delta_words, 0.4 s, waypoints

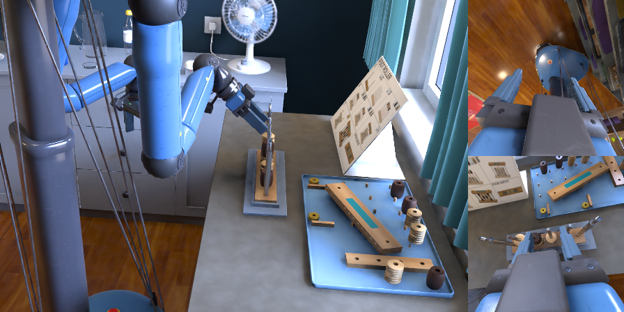R 107 632 1392, 72 70 -4, -6 1 -100, 54. L -273 768 1575, 0 100 0, 68 0 -73, 94. Base. Camera 832, 2 47 88, 100 -4 0

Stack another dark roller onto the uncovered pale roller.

R right 73 up 14 near 92 tipleft 2 L right 0 B500500500
